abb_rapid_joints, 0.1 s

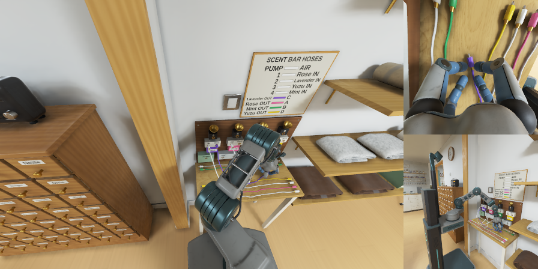R joints -30 81 52 87 7 29 159, 489 -325 29, 4 -23 -97, -82 54 -16, 27, tips 0 -23 157, 23 0 157, 0 24 157, -23 0 157. Torso joints 548. Base. Camera 24 154 808, 75 -8 -66, -11 -99 0
MoveAbsJ [-30.0,80.7,51.5,87.2,7.2,29.3,159.2], vmax, fine, tool0;
g_MoveTo 27.3;
Set_thumb [0.0,-22.8,157.5];
Set_index [23.2,0.0,157.2];
Set_middle [0.0,23.5,157.3];
Set_ring [-23.1,0.0,157.2];
Set_torso [548.2];
Set_base [0.0,0.0,0.0];

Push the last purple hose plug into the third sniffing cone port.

MoveAbsJ [-33.7,83.0,49.3,90.4,9.3,25.3,159.7], vmax, fine, tool0;
g_MoveTo 27.2;
Set_thumb [0.0,-22.8,157.4];
Set_index [23.1,0.0,157.2];
Set_middle [0.0,24.0,158.0];
Set_ring [-23.2,0.0,157.2];
Set_base [-0.1,0.0,0.0];
